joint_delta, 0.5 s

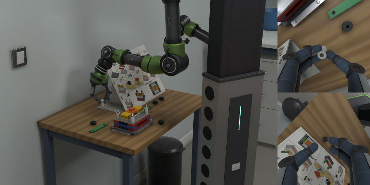R joints -31 -6 118 -23 -80 -146, 435 -56 211, 0 1 -100, -99 10 0, 22, tips 0 -20 146, 12 19 146, -12 19 147. L joints 29 -13 107 -27 -72 -126, 354 416 101, -1 -9 -100, 18 98 -9, 7, tips 0 12 144, 12 -12 146, -12 -12 146. Torso joints 822. Base. Camera -1474 1196 848, 83 -45 -34, -48 -88 0

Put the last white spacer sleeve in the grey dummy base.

R500499501500500500501t500500500i500500499m500500500 L390430626433209846493t500494498i500504498m500505498 B500500500
